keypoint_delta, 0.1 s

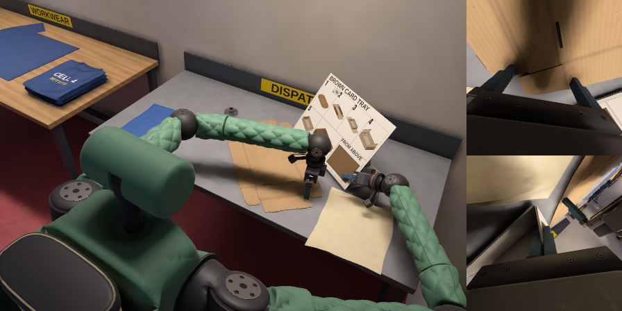R 456 1005 1048, -55 45 70, -81 -49 -32, 3. L 317 1037 1026, 1 100 3, 34 -4 94, 110. Base. Camera 1054, 1 65 76, 100 -2 0

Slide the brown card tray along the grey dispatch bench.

R507500500495495499502500501 L497519495507489519504507512 B500500500
